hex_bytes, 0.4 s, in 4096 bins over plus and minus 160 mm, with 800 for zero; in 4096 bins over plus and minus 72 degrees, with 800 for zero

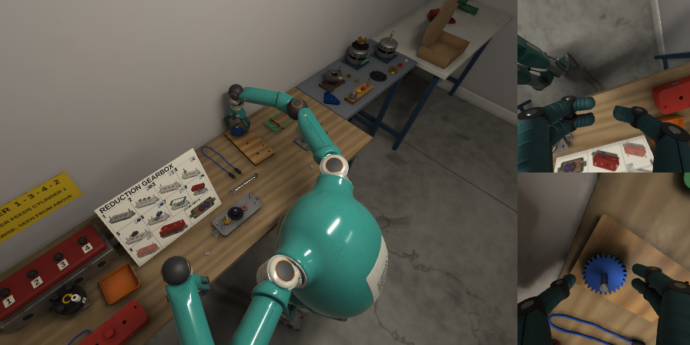R -89 1137 1107, -2 100 -1, 96 2 -28, 80, tips 0 -49 146, 12 48 147, -12 48 147. L -190 997 244, 1 100 0, -93 1 -36, 22, tips 0 20 129, 12 -19 130, -12 -19 130. Base. Camera 1195, 2 81 59, 100 -2 0

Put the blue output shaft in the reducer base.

80080289380080080061480081E8068007EA8008007E4800800800800800800800D2D800800800800800800800800800800800800
